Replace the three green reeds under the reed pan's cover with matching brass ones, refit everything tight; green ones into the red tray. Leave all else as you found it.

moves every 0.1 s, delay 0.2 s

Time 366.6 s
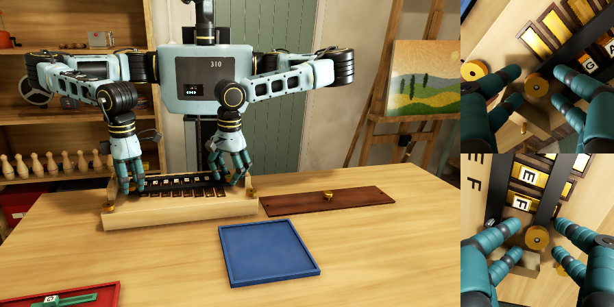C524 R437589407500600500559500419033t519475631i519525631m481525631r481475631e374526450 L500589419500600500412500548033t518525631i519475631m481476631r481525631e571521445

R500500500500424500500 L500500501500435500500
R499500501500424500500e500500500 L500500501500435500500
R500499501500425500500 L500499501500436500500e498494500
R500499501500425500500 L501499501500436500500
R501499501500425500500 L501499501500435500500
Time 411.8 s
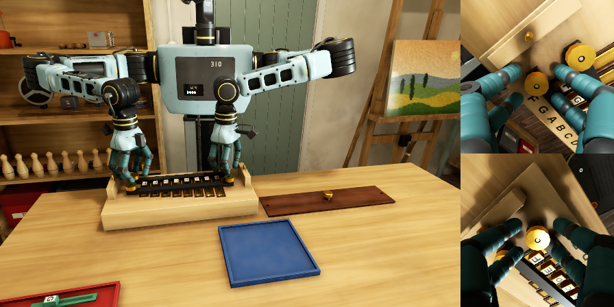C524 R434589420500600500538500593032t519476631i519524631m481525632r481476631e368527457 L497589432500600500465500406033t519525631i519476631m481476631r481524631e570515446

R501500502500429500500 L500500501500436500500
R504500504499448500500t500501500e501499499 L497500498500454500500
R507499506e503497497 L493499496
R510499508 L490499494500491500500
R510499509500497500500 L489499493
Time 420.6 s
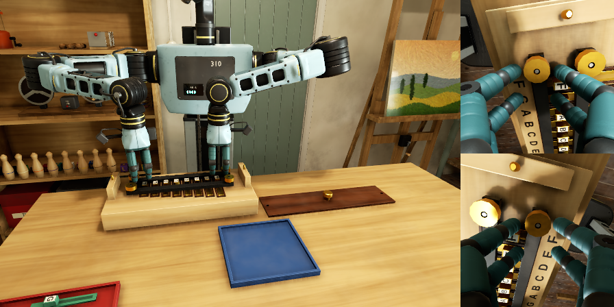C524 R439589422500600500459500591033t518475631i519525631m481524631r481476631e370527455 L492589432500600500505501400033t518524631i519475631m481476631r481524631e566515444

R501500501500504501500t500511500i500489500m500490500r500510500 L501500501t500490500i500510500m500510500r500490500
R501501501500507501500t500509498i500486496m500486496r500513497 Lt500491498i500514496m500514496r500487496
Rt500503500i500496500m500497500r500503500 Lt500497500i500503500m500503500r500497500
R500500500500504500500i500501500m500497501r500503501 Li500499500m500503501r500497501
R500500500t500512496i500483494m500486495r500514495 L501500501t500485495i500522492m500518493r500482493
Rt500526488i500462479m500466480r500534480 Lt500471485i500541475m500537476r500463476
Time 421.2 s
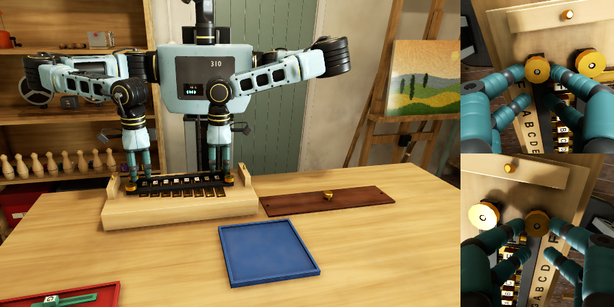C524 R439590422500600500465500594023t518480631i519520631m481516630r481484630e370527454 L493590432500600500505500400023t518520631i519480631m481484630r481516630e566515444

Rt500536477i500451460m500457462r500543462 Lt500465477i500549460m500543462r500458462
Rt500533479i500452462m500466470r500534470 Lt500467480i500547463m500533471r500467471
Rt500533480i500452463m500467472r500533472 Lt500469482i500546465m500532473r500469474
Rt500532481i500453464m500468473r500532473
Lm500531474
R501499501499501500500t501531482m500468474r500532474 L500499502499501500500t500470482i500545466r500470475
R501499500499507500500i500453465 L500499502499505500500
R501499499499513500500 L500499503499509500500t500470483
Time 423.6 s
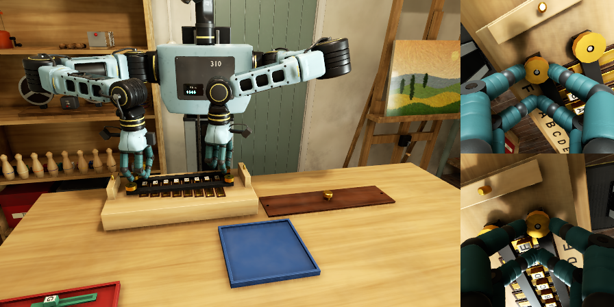C524 R439590419500600500511500599019t517483630i519518631m481505626r481495626e371528453 L493590433500600500472500404019t520517630i519482631m481495626r481505626e566516444

L502500504499520500500
L502499504500515500500
L501499503500509500500
hold
Li501545466
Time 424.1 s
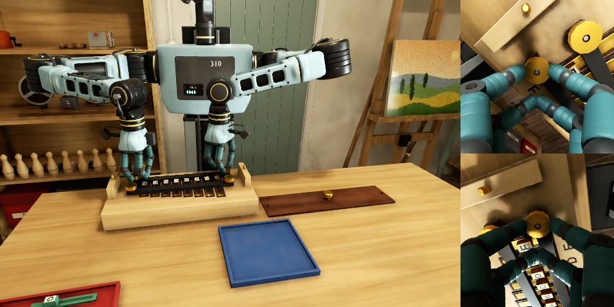C524 R439590420500600500511500599019t517483630i519518631m481505626r481495626e371528453 L493590434500600500453500412019t520517630i519482631m481495626r481505626e567516444

Lt498470483i501545466
Li502545466
Rt501517493i499473487m500483489r500517489 Lt499484493i501527487m500517489r500483489
Rt499500500i500501500m500499500r500499500 Lt500499500i500499500m500499500r500499500
Rt500498500i500502500m500502500r500498500 Lt500502500i500498500m500498500r500502500
Rt500496500i500504500m500504500r500497500 L501500501t500503500i500496500m500497500r500504500
Rt501494500i500505500m500511502r500490502 Lt499505500i500495500m500490502r500511502e500496501
Rt501493501i500505500m500513503r500487503e500495500 Lt499506500i500495500m500487503r500513503
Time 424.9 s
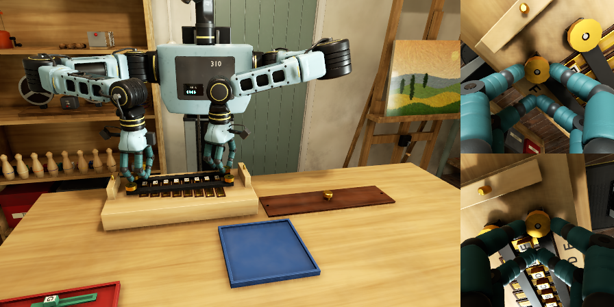C524 R439590419500600500512500599024t517481630i519521631m481506627r481493627e371528453 L493590434500600500451500413024t520519630i519479631m481493627r481506627e567516444

Rt501497501i500502500m500512504r500487504 Li500498500m500487503r500513503
Rm500509503r500491503 Lt499501501m500491502r500509503
Rt501501500i500499500r500494501 L500499501t499499501r500506502
Rm500504501 Lm500497501
R500496501r500498500 L500496501m500498501
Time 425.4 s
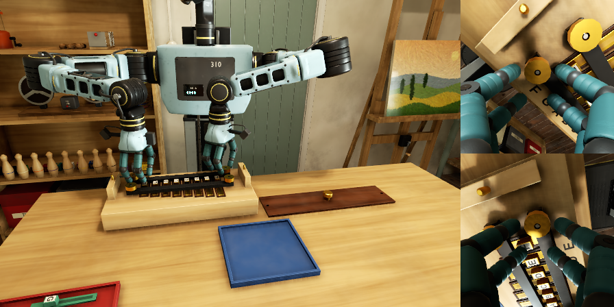C524 R439590420500600500513500599034t518475631i519526631m481520630r481479630e371527453 L493590434500600500450500413035t519526630i519475631m481479630r481521630e567515444

R500492501 L501492501
R500485501m500501500 L501486501r500501500
R501478501 L501479501
R498476500500499500500 L504477500500502500500
R493477497500497500500 L510480499500504500500
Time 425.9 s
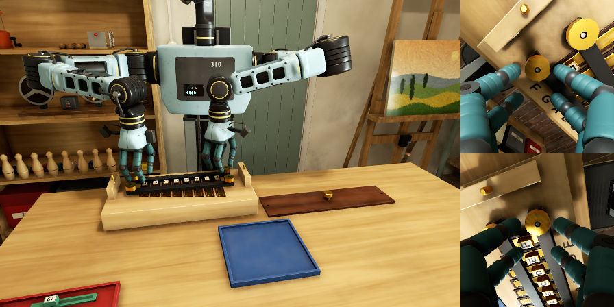C524 R439588420500600500513500599033t519475631i519525631m481524631r481476631e371526454 L493588434500600500451500413034t519525631i519475631m481476631r481524631e567514444

R483475493500492500500 L523485498500509500500
R472469488500487500500 L539488495500513500500
R463462484500483500500 L554491493500518500500
R459457482500481500500 L565495491500521500500
R462461484500482501500 L570500491500523500500
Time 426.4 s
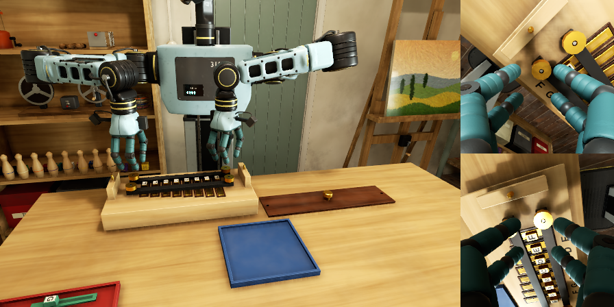C524 R434577417500600500506500600033t519475631i519525631m481525631r481476631e369523456 L499580433500600500444500417034t519525631i519475631m481476631r481524631e573512449

R470469487500486501500 L572504491500523500500
R481480492500491501500 L572509491500523499500e542516548
R490489496 L572513491500524499500e534515547
R496495499 L572515490500524499500
L572516490500524499500
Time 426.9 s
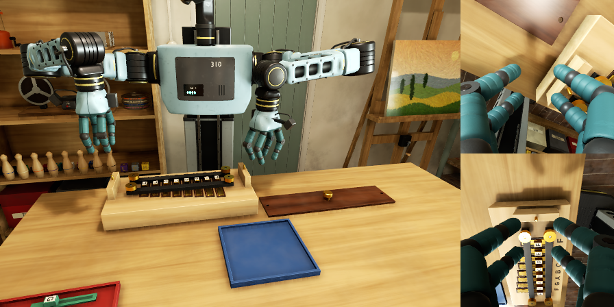C524 R420563411500600500483500599033t519475631i519525631m481525631r481476631e365521462 L527580430499600500421499438034t519525631i519475631m481476631r481524631e594518467

L570516491500523499500
L568516491499522499500
L560514493499519499500
L547511494499515499500
L531507497500510498500
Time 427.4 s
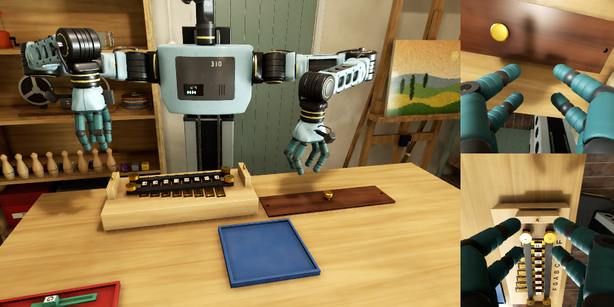C524 R419562410500600500482500598033t519475631i519525631m481525631r481476631e365520462 L555586425499600500405499468034t519525631i519475631m481476631r481524631e604525485

L516504498
hold
hold
hold
hold
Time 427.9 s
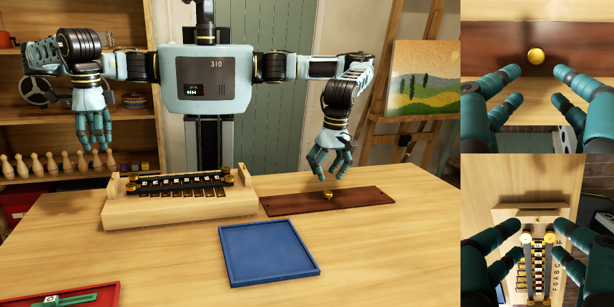C524 R420562410500600500482500598033t519475631i519525631m481525631r481476631e365520462 L568589424500600500402500481034t519525631i519475631m481476631r481524631e606527490

hold
hold
L499499501
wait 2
L499509501
L500520501
L501532502
L501537501
L501533502
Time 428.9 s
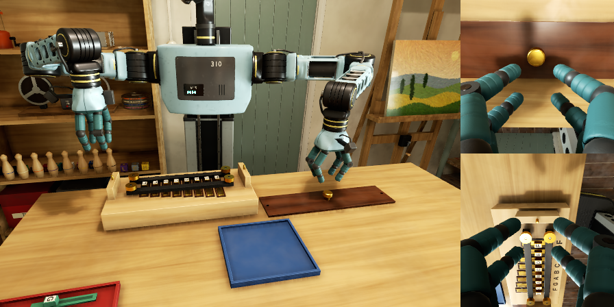C524 R419562410500600500482500598033t519475631i519525631m481525631r481476631e365520462 L568592424500600500402500481034t519525631i519475631m481476631r481524631e605527490

L500525502
L500513501
hold
hold
hold
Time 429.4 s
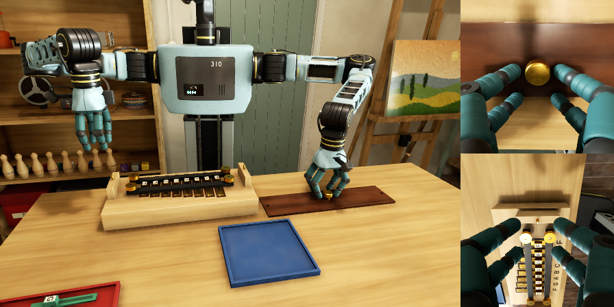C524 R420562410500600500482500598033t519475631i519525631m481525631r481476631e365520462 L568604424500600500402500481033t519525631i519475631m481476631r481524631e605529488

L500500501t500495500i500505500m500505500r500495500
L500501501
Lt500495500m500505500r500495500
Lt500495500i500505500m500505500r500495500
Lt500495500m500505500r500495500
Lt500499500i500499500m500505500r500495500
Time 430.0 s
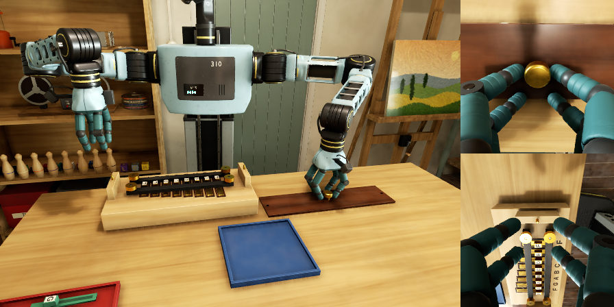C524 R419562410500600500482500598033t519475631i519525631m481525631r481476631e365520462 L568604424500600500402500481025t519520631i519479631m481480631r481520631e605529488

Li500499500m500505500r500495500
Lm500505500r500495500
Lm500505500r500495500
Lm500505500r500495500
Lm500505500r500495500
